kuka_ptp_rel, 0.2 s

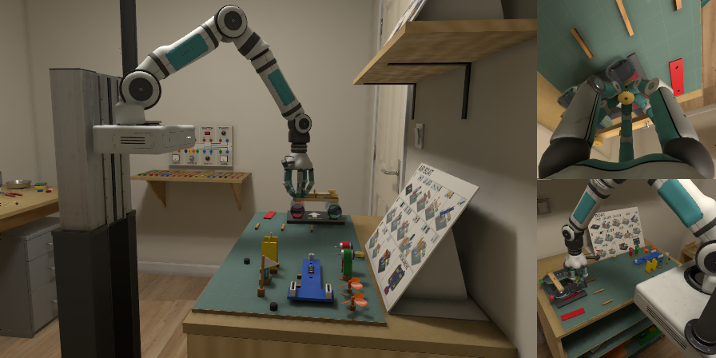R joints -27 46 101 0 34 -73, 538 249 980, 0 0 -100, -17 98 0, 19, tips 0 -17 145, 16 -6 146, 11 13 146, -10 14 146, -18 -5 146. Torso joints 861. Base. Camera 600 -1149 1245, -12 98 -15, 99 12 1

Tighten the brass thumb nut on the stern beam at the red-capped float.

PTP_REL {A1 -0.07, A2 -0.17, A3 0.38, A4 -0.25, A5 -0.64, A6 22.71}
GRIP(4.4)
SET_middle({middle_x -1.0, middle_y 0.8, middle_z 0.1})
SET_little({little_x 0.7, little_y -1.1, little_z 0.2})
